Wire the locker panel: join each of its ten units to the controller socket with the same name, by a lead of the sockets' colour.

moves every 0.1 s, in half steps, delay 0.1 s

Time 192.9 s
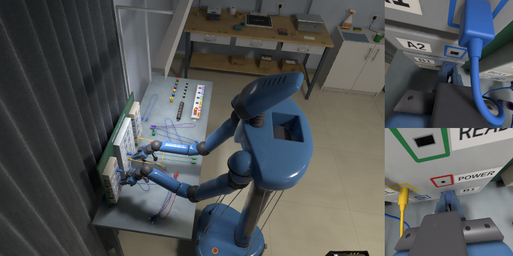C545 R414903571427568509512500599015e535861561 L406888508428569509512500599014e521857472

hold
R488498502501500504500 L490498501501500502500
R498498501501500502511 L498498501500500500511
R500498500 L500498500
R500498500 L500498500
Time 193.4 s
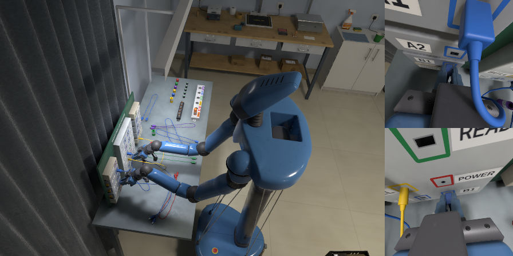C545 R414903571428569509512500599015e536861561 L406888508429570509512500599014e521858472

R500498500500500500500
R504498499 L504498499
R510494499 L512494498
R522488497 L524486497500498500500
R543474497 L548474492498492499500
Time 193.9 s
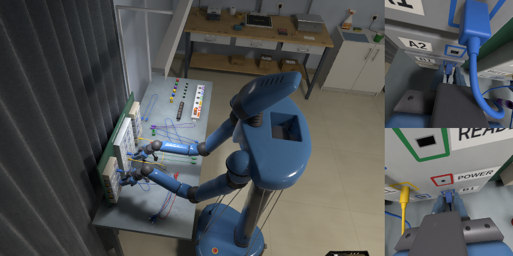C545 R416902571428568509512500599026e539863561 L409887508428569508512500599025e523859471

R566464499498498501500 L571466487499486496500
R587452503 L592466472502472493500
R599446510498498499500 L602472459503456491500
R604442519497498497500 L602486444503442491500
R602442528497498497500 L597502433503434491500
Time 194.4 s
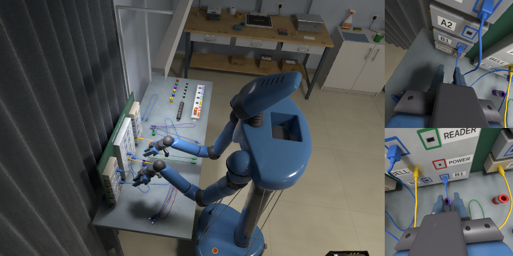C545 R440889573428569506511502599026e558871561 L433880499433573487480499598025e537866470

R600442535497498497500 L589518427502430493500
R599442539497498497500 L580528426499428496500
R598444541 L573538424498428499500
R599444545499500498500 L569546423496430501500
R596444548501502498500 L561560425493434504500
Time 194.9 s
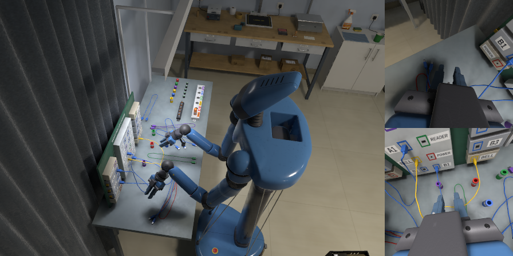C545 R468873583429570504509504599026e574874561 L454888478456575450424499565025e544869467

R590446548504502499500 L550570431491442505500
R576454544504504499500 L532570447492460502500
R561464536504504499500 L516560464496476501500
R539476526 L506544479498488501500
R524486518502502499500 L502528491
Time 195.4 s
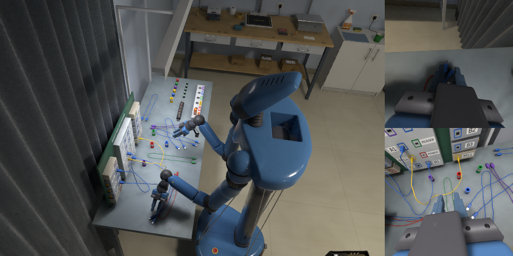C545 R486862593429570508512501599026e579874560 L462904466474571434407500537025e546870465

R511494509 L499512498500498500500
hold
R500500500
hold
L499500498500502500495
L497502489
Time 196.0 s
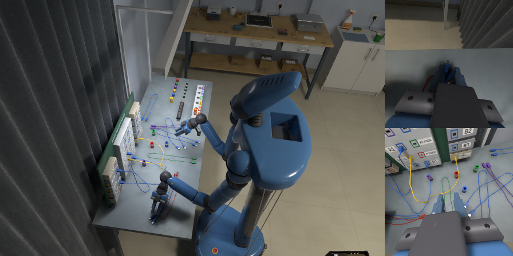C545 R488861595430571508512500599026e580874560 L462906465474570434407500536025e546870464

L493504475
L489508464500502500500
L485516457
L485526457500504500500
L489534464
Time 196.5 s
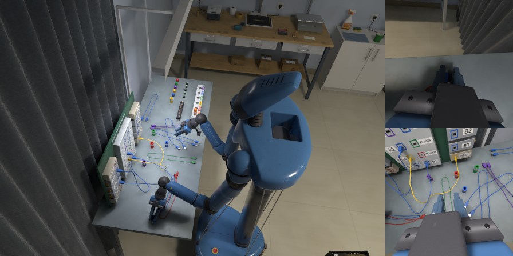C545 R488861595430571508512500599026e580874560 L458910455473570434407500538020e547871461

L493540477
L497538489
L499528496
L500518500
L502508508
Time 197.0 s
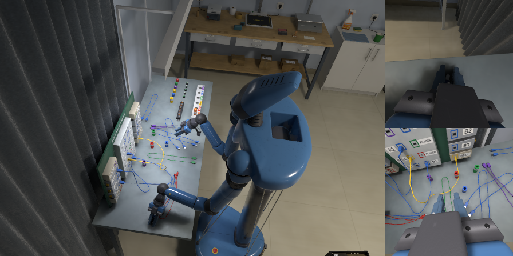C545 R488861595430571508512500599026e580874560 L457918452473570434408500538020e547871460

L506500513
L510498518
L509500524
L510500526
L509500522
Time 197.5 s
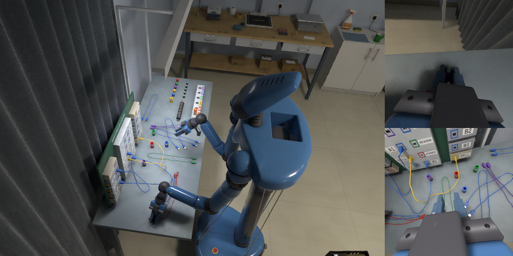C545 R488861595430571508512500599026e580874560 L459919457472570434408500538020e548871461

L507500517
L505500511
hold
L501500502
L501500502501500498479
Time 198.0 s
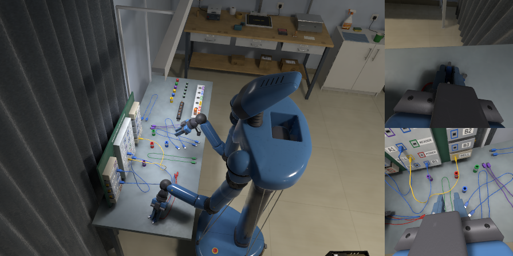C545 R488861595430571508512500599026e580874560 L461919460473570434408500538020e548871462

hold
L500498500500500500500
hold
hold
hold
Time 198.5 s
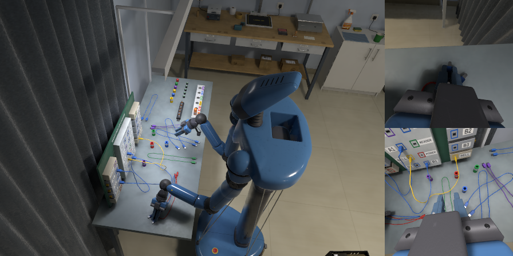C545 R488861595430571508512500599026e580874560 L461919460473571435408500538011e548871462

hold
hold
L500500500500500500510
L500500500500500500509
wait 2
L502496499
L502488499
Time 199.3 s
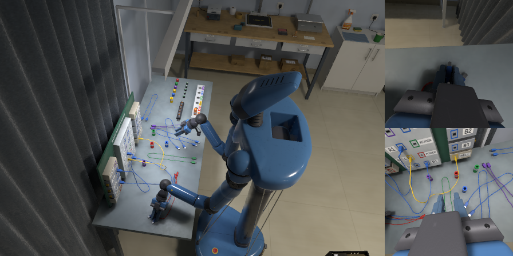C545 R488861595430571508512500599026e580874560 L461919460473571435408500538020e548871462

L501474504
L503458510
L506454513
L509458516
L507468517
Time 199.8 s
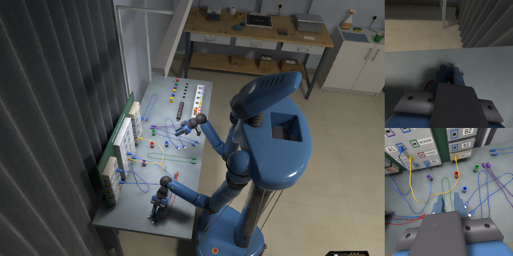C545 R488861595430571508512500599026e580874560 L462911462473571435408500538020e548871462

L504480513
L502490506
hold
hold
L500506492
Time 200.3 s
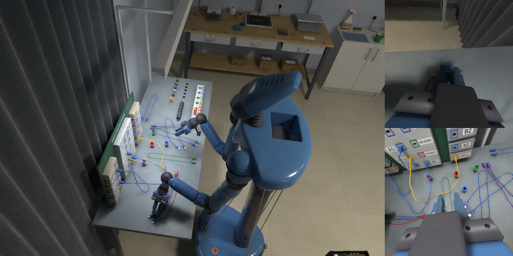C545 R488861595430571508512500599026e580874560 L463906465473571435408500538020e548871463

L497516484
L497532482500498500500
L498542486
L498542492
L499538498
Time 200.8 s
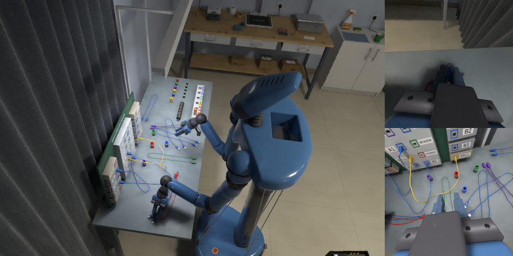C545 R488861595430571508512500599026e580874560 L462912461474571434407500537020e548871462

L500528500
L500516500
L500506500
hold
hold
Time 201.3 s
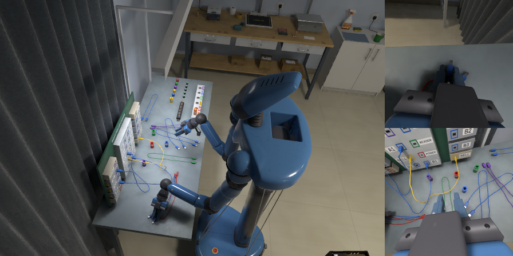C545 R488861595430571508512500599026e580874560 L462919461474571434407500537020e548871462

L500500500500500500479
hold
hold
hold
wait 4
R498502486500498500495 L502488499
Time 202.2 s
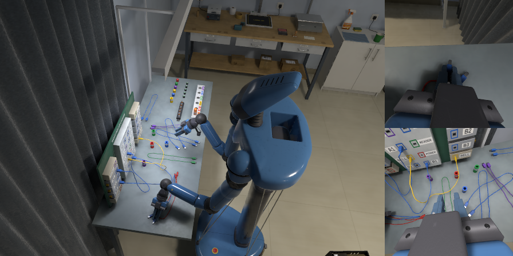C545 R488861595430571508512500599026e580874560 L462919461474571434407500537011e548871462

R492508467500494500500 L504472499502502501500
R487516435498486499500 L508454493502510501500
R481522408497480497500 L516440489502516501500
R477524390496476495500 L524434482504526501500
R477528382494474495500 L531438478504536499500
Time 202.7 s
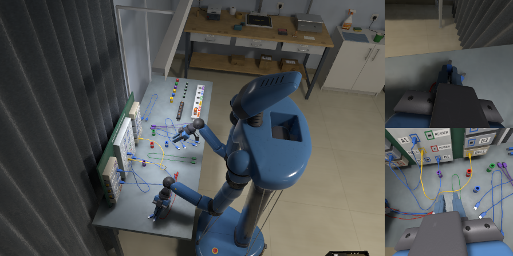C545 R484865578431572499501502600021e582874558 L464908459467572439411498546011e553872460

R476530380495474497500 L540446473502542499500
R476530380496474499500 L547452469501546502500
R474530380496474499500 L554456463501552502500
R474532380498476499500 L557460462498554501500
R474532380498476501500 L553466467495546504500
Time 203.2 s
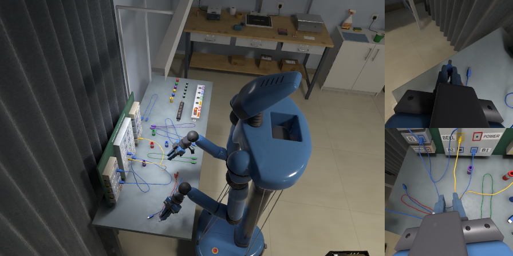C545 R477874546435574481477505597021e583874558 L477894451445573461439497580011e578874448

R474534380499478502500 L544476472493534504500
R473534383499480502500 L530486481494522502500
R474536385499482502500 L517492488496512501500
R472538385499484502500 L507496496498506501500
R472540385501484504500
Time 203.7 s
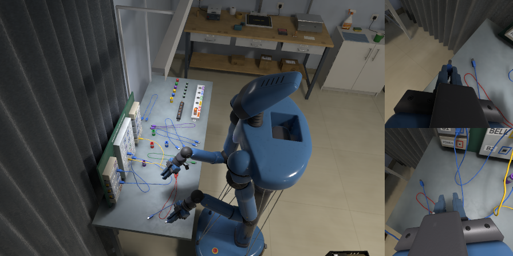C545 R470884514439573469460505591021e576874556 L486889445435571472461500592011e599869444

R474542385502484506500
R475544389500486506500
R475546395499490504500
R475550403501492504500
R480550420503492503500
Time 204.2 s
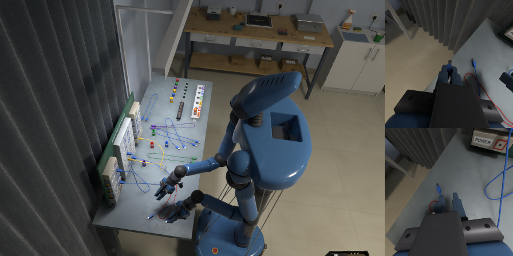C545 R463896483440571463449502586021e566872548 L486889445435571473461500592011e599868444

R487546441
R491536463
R496524480502498499500
R498510494
R500502500500500500500
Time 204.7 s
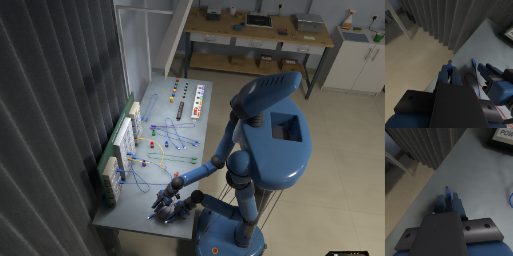C545 R460906471441571462446499584021e559869541 L486889445435571473461500592011e599868444

hold
hold
R489504493500496500500
R479510485500492500500
R476524482500486500500
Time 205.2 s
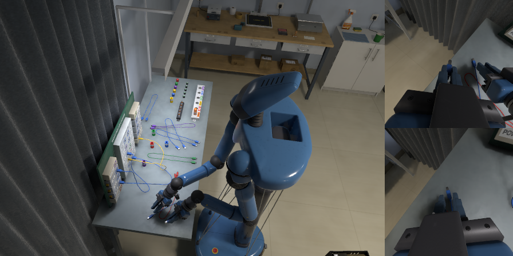C545 R459907470441571461444499583021e559869540 L486889445435571473461500592011e599868444

R478540482500482500500
R486544488498488501500
R494540495498494501500
R499528498
R500518500
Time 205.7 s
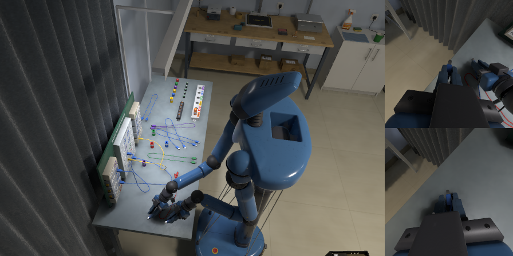C545 R454918467445570455436500577021e552866538 L486889445435571473461500592011e599868444

hold
hold
hold
R500500500500500500479
hold
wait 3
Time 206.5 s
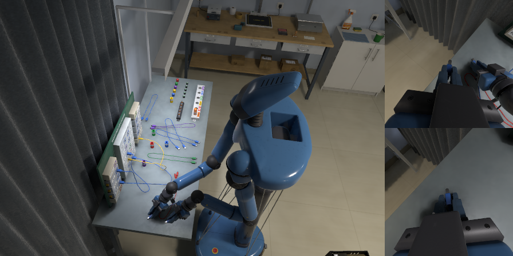C545 R454919467445570455436500577014e552866538 L486889445435571473461500592011e599868444

hold
hold
hold
R499484502494502500500 L495486497497500505500
R498464509488504502500 L486470494495498512500
R499432519478508503500 L474446491492498521500
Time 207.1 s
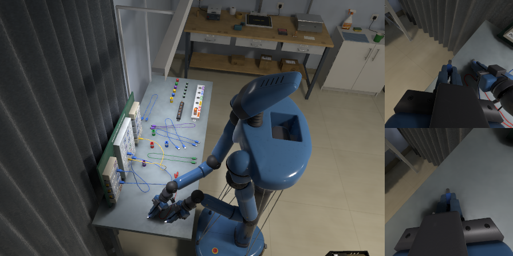C545 R454917467445569453437502578012e553867538 L485887445433569472461500592011e599869444

R500406527468510505500 L468426491488498529500
R501388539463512509500 L466414491487496533500
R504380547463512509500 L467412493489496533500
R505380553466512510500 L470414497489498533500
R507382558466512510500 L471420500490498530500
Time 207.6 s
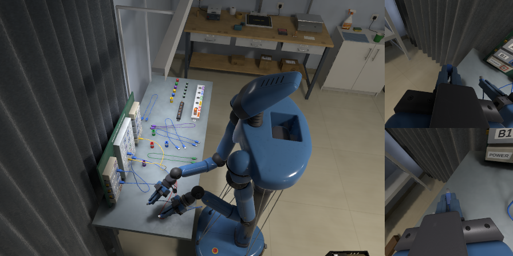C545 R455889477436549441444522580012e562871547 L476866443418545464459498591011e596870444

R509384564468512512500 L474424504492500530500
R509388570472512512500 L477426507494502529500
R510390574475514514500 L480430510495502526500
R509394579475514514500 L479434515495502525500
R508398583477514513500 L480438518497504524500
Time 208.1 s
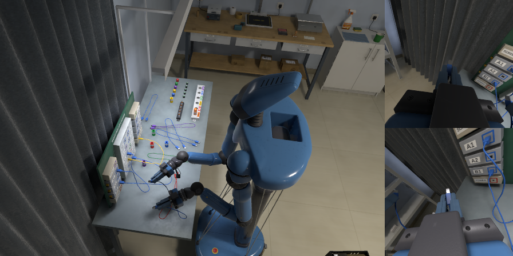C545 R458858496424525440450537578012e572873554 L469846445409520462460492592011e591871444

R506402588479516515500 L481442520499506523500
R507406592481518514500 L480444523502508520500
R507408598481520514500 L481448527504508520500
R506414603483522513500 L481452533504510520500
R503420606485524513500 L478456538505512517500
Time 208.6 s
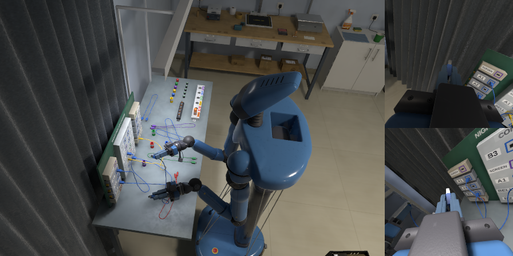C545 R460832522413504450457546578012e577874558 L464831451405501468468484594011e583873446

R500426611485524513500 L475460543509516516500
R495434614484524511500 L473468548512520513500
R486442619484526509500 L467476558516522510500
R476454622483526505500 L463486565521526506500
R461468620482522501500 L457500571525532501500
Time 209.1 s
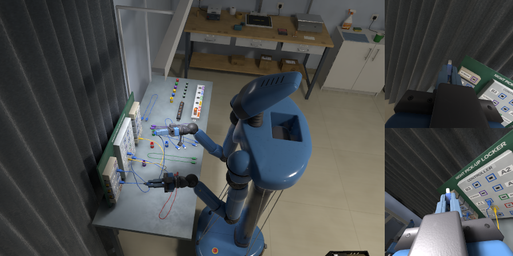C545 R459814553405489471470554579012e575874559 L456822465402492484488470595011e575874449

R445480617478516496500 L450512576528536496500
R429492605472508492500 L443524574534538490500
R418502587469500486500 L437536569539538484500
R417510556468492483500 L434548551540536480500
R423518527465482481500 L436558532541534475500
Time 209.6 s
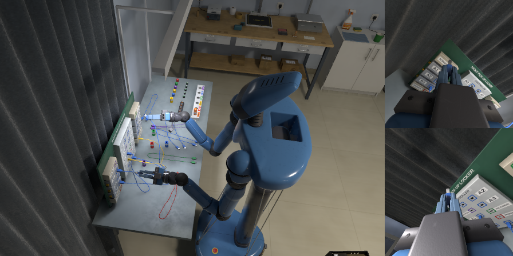C545 R442810581402490481480573565012e557870568 L441828485401500516513441580011e562874454

R437528504465476479500 L446568514539532471500
R453538495466474477500 L454576501537530470500
R468548491466472477500 L463586494538528468500
R480556489464472477500 L469590495539528470500
R493564490464472477500 L473592500541528471500
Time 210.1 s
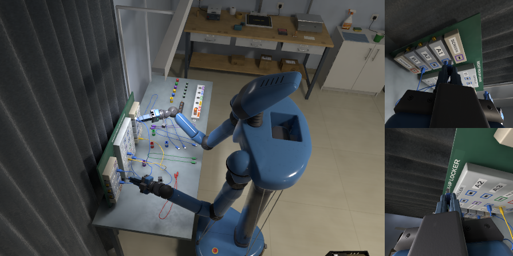C545 R428821582408500460486594532012e544863576 L427848487412514546511413548011e552872453

R499566490466474477500 L476590509541530471500
R499564490471478480500 L473578523541530477500
R497556489477482486500 L468564533539528484500
R490542488485488492500 L466542539531522491500
R483528491490492495500 L466524539524518495500
